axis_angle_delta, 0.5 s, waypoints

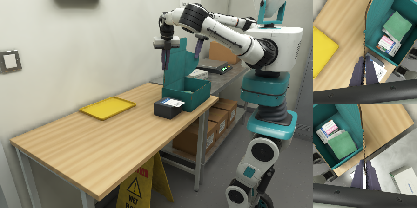R 522 -195 254, 18 19 -96, 73 -69 0, 7. L 523 190 254, 18 -19 -97, -73 -68 -1, 6. Base. Camera -124 1203 536, 53 -76 -38, -82 -57 -1

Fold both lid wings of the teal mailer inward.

right position: -0.1 0.3 0.1; rotation: -0.06 -0.01 -1.00 1.9; gripper: 0.8
left position: -0.2 -0.3 0.0; rotation: -0.24 0.02 0.97 2.1; gripper: 0.9
base: 0.0 0.0 0.0
